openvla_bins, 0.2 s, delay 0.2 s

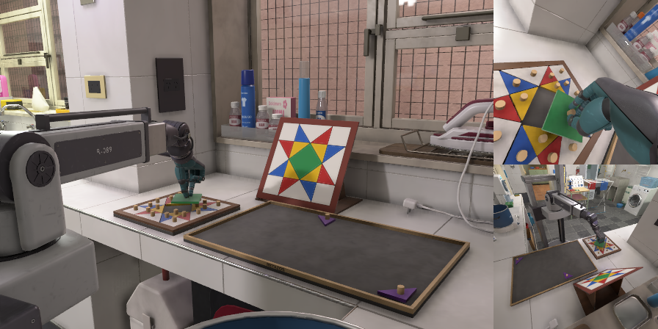R -183 86 1361, 3 98 21, 22 -21 95, 5, tips 15 39 122, 23 62 122, 6 56 123, -8 30 70, -17 31 63. Base. Camera 1307, -3 -98 -21

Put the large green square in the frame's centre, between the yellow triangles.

121 131 131 127 122 127 0 128 128 128 128 128 128 128 128 128 128 128 128 128 128 128 128 128 128
